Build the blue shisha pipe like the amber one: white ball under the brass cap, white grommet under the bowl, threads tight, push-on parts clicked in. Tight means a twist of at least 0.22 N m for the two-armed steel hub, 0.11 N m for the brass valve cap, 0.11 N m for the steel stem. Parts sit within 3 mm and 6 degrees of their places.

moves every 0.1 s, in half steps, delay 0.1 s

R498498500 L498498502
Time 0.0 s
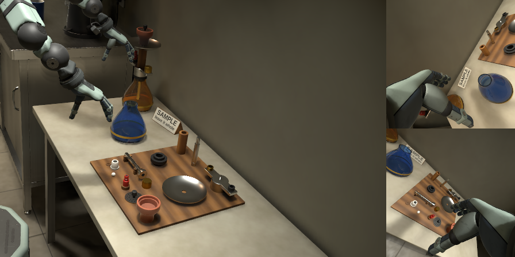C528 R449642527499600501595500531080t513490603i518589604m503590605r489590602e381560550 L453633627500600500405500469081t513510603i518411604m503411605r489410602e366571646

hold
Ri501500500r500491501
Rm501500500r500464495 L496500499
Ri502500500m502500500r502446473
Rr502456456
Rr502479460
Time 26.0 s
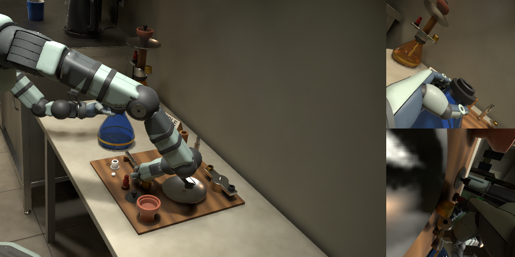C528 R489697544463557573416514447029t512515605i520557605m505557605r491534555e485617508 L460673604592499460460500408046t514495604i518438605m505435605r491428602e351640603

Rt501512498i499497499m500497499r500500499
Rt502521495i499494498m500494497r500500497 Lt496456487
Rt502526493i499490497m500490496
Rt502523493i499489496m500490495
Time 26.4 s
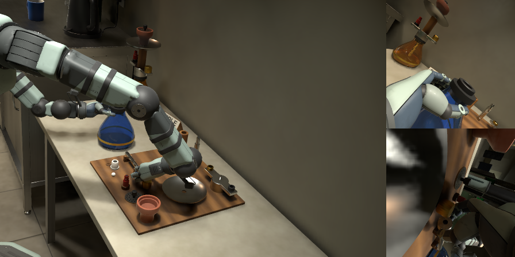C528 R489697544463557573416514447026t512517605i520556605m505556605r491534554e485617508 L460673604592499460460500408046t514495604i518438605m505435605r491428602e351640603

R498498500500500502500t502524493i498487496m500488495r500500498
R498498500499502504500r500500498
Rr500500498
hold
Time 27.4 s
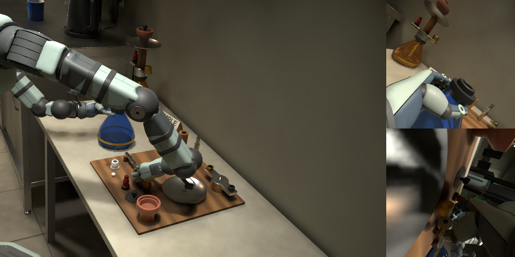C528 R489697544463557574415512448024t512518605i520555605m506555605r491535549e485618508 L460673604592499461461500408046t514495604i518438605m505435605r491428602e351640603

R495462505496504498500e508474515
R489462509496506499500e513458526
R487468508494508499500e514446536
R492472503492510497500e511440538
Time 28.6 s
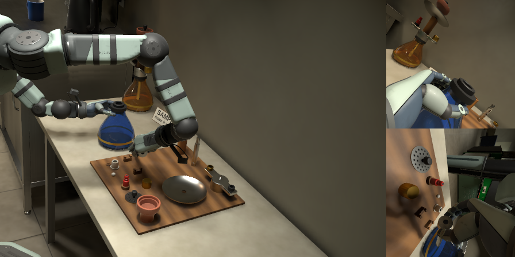C528 R486677550489573567404510473024t512518605i520555605m506555605r491536547e485584530 L460673604592499461461500408046t514495604i518438605m505435605r491428602e351639603

R470428545458560501500
R472432549457562507500
R471434553456562513500
R473436555460560517500
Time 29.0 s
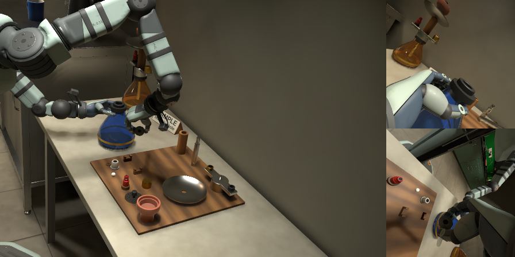C528 R481663558513591539401508514024t512518605i520555605m506555605r491536547e472559542 L460673604592499461461500408046t514495604i518438605m505435605r491428602e351639603

R473436557461562521500
R475438557463564526500
R475440557466562530500t504524493i498489497r500501499
R477442556470562532500
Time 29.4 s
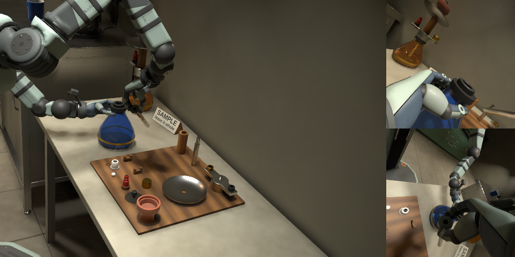C528 R475649569509600504417505555024t512518605i520555605m506555605r491536547e460547544 L460673604592499461461500408046t514495604i518438605m505435605r491428602e352639603

R477444556473562537500
R475446553479562540500
R475448555483562542500
R475450555487560541500
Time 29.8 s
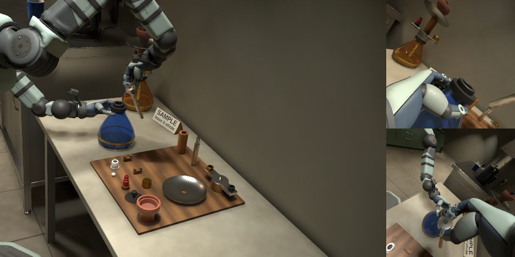C528 R469637581479597486449502586024t513518605i520555605m506555605r491537547e459543538 L460673604592499461461500408046t514495604i518438605m505435605r491428602e351639603

R472454559491556539500
R468464560496546534500
R471478557499534524500i498487496m499491496
R476494547498522514500
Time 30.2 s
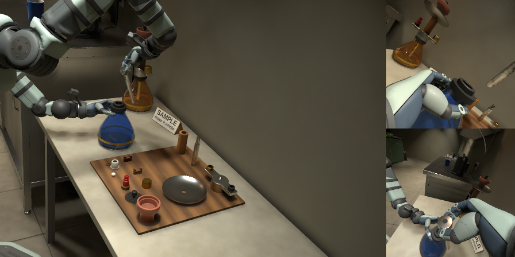C528 R462627594448585493486500599023t513519604i520556606m506553604r491537547e463543532 L460673604592499461461500408046t514495604i518438605m505435605r491427602e351639603

R482506532499510506500
R490510515
R496508501
R498504498
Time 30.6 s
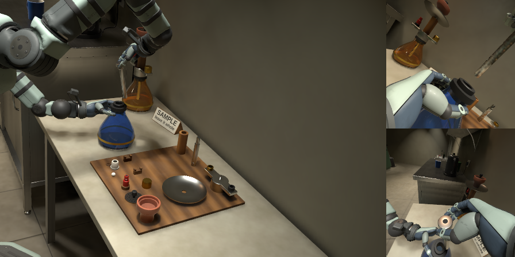C528 R458628601442582498496500600023t513519604i520556606m505553604r491537547e463544534 L460673605592499461461500408046t514495604i518438605m505435605r491427602e351639603

hold
Rt502523493m500492497
hold
hold
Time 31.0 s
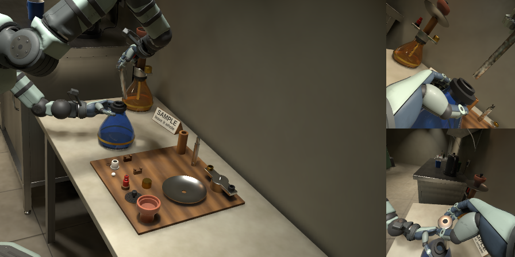C528 R458628601442582498496500600023t512519604i520556606m505553604r491537547e463545535 L460673605592499461461500408046t514495604i518438605m505435605r491427602e351639603

hold
R498498498
Lt498457487m499512496
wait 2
R500502500497502506500
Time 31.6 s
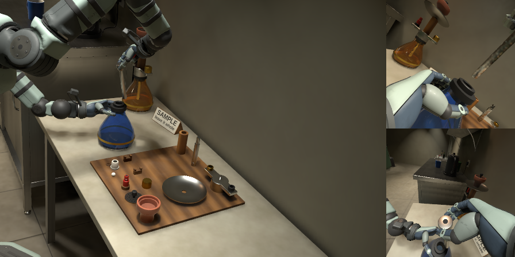C528 R458628601442582498496500600023t511519604i520556606m505553605r491537547e463545534 L460673605592499461461500408046t514495604i518438605m504435605r491427602e351639603

R502506502495502511500
R503510506492500517500
R503510508490498519500
R503510506490500517500
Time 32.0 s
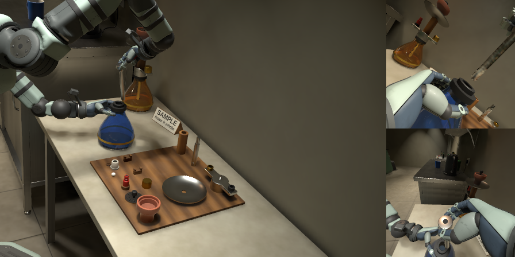C528 R459629602436577495497503600023t511519604i520556606m505553605r491537547e466548535 L460673604592499461461500408046t514495604i518438605m504435605r490427602e351639603

R501506504494500513500
R500502502497500508500t505523493
hold
hold
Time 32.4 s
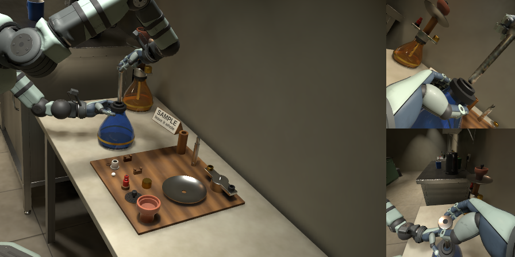C528 R459631603429570491496508600023t512519604i520556606m505553605r491537547e471554536 L460673604592499461461500408046t514495604i518438605m504435605r490428602e351639603

R498500502
R498502502
R498502502
R498504500502500502500
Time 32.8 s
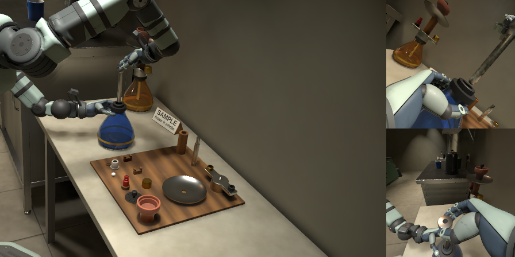C528 R459631603429570491496509600023t513519604i520556606m505553605r491537547e471554536 L460673604592499461461500408046t514495604i518438605m504435605r490428602e351639603

R498506500
R500510500500500500500
R498510500
R498510500
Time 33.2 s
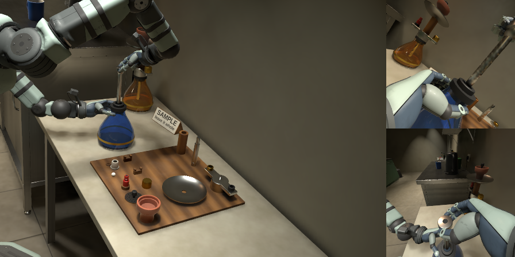C528 R459633603428569491495508600023t513519604i520556606m505553605r491537547e471555537 L460673604592499461461500408046t514495604i518438605m504435605r490428602e351639603

hold
hold
Rt502523493i498486495m499493497
hold
